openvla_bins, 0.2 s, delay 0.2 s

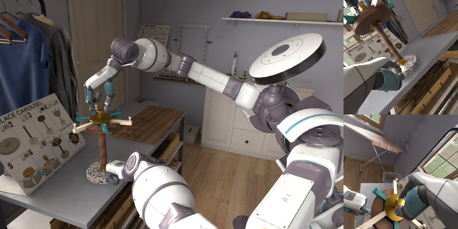R -278 -20 970, -5 93 37, -85 15 -50, 13, tips 21 35 154, 23 81 155, 9 55 88. L -219 287 977, -24 83 51, 75 49 -45, 0, tips 45 -96 117, 40 -136 150, 8 -50 80. Base. Camera 1469, 4 -93 -37

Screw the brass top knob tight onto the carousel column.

128 128 128 128 128 128 34 119 130 128 137 125 128 128 128 128 128 128 128 128 128 128 0 128 128 128 128 128 128 128 128 128 128 128 128
